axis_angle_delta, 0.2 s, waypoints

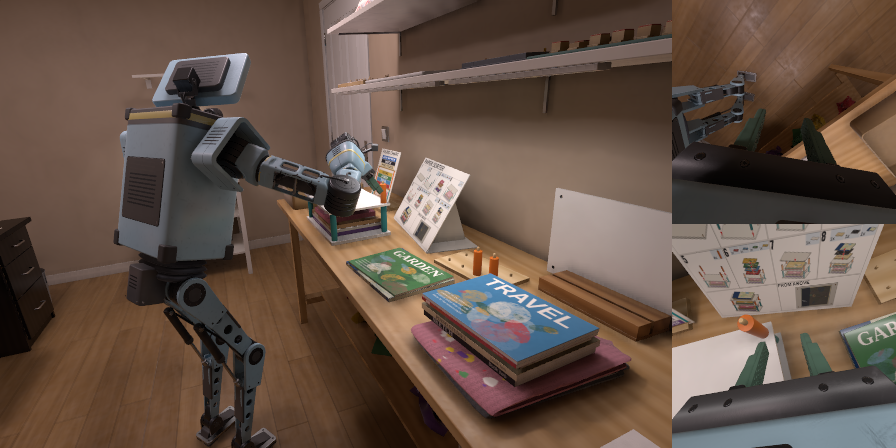R 508 -436 206, 46 -33 -82, -59 -81 0, 46. L 361 299 292, 0 -2 -100, 100 -2 0, 50. Base. Camera -669 -1200 535, 73 61 -31, 62 -78 -7

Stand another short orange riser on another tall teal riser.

right position: -2.8 -4.2 -1.2; rotation: 0.00 0.00 -1.00 4.5
left position: 0.0 0.0 0.0
base: 0.0 0.0 0.0
